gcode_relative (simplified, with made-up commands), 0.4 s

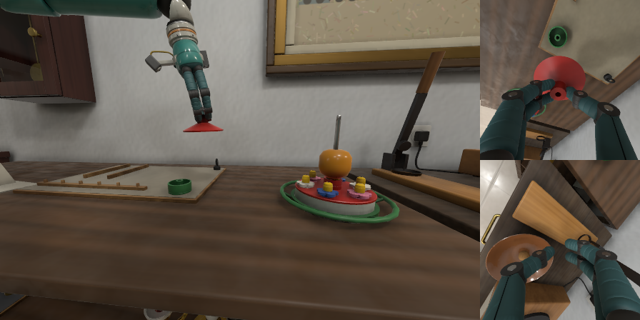R 694 -243 160, 25 31 -92, 37 85 39, 15, tips 0 -17 145, 12 16 147, -12 16 147. L 456 325 184, 16 -14 -98, 64 77 -1, 14, tips 0 16 144, 12 -15 146, -12 -16 146. Base. Head 31 10. Camera 172 48 146, 84 51 -17, 52 -85 0

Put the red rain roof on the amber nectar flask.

T1 G91 G1 X0.0 Y0.0 Z0.0 A0.0 B0.0 C0.0 S15.3
T2 G91 G1 X28.2 Y-95.1 Z38.1 A0.2 B0.1 C-0.4 S0.0
